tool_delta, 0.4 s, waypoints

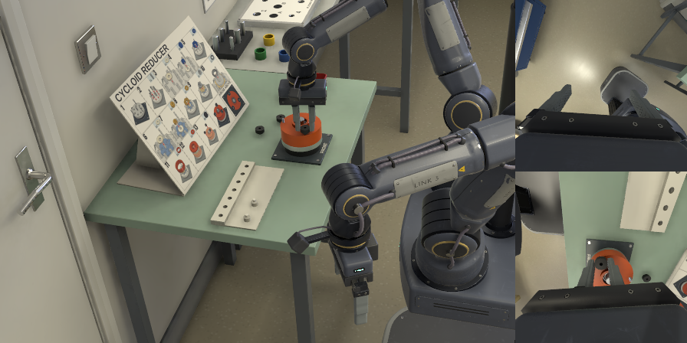R 17 1085 1586, 0 100 0, -99 0 14, 24. L 69 986 928, 0 100 0, -19 0 98, 110. Base. Camera 1186, -6 61 79, 100 9 0

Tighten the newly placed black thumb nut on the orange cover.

R500500500500500598489 L500500500 B500500500
